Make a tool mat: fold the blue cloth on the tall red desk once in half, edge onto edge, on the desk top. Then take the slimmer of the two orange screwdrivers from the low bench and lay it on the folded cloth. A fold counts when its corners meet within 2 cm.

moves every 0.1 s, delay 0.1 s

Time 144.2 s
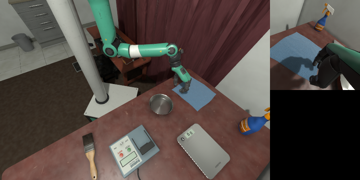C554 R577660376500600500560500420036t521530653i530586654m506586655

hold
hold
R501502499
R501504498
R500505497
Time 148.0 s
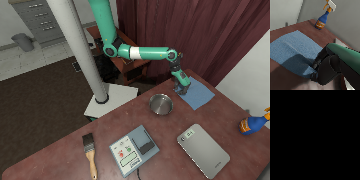C554 R578666373500600500561500420011t521540653i530574654m506570655

Ri500496500m500495500
Rt500505500i500495500m500495500
Rt500506500i500495500m500495500
Rt500507500i500495500m500495500
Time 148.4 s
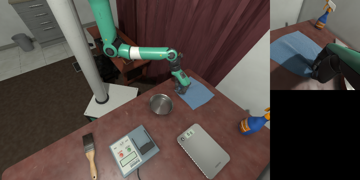C554 R578666373500600500561500420001t521545654i530568655m506564655

Rt501507500i500495500
Rt501504499i500495499
Rt501508498i500497499m500498499
Rt501514495i500494497m500496497
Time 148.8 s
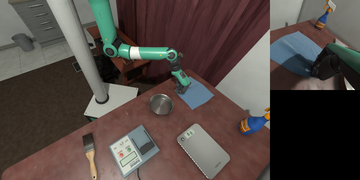C554 R578666373500600500561500420000t521548654i530563655m506561655

Rt502520493i499490496m500494497
Rt502520493i499489496m501494497
hold
hold
hold
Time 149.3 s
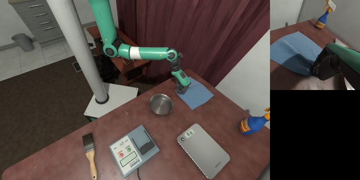C554 R578666373500600500560500420000t521551653i529563655m506560654

R500501500
hold
hold
hold
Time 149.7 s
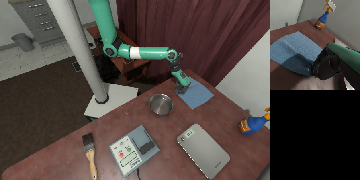C554 R578665373500600500560500420000t521552653i529563655m506560654

hold
R500501500
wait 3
Ri500489495
Rt502508496i500501499m500503499
Rt501490500i500514500m499516501
Rt501479500i500518500m500521500
Ri500520500m500523500
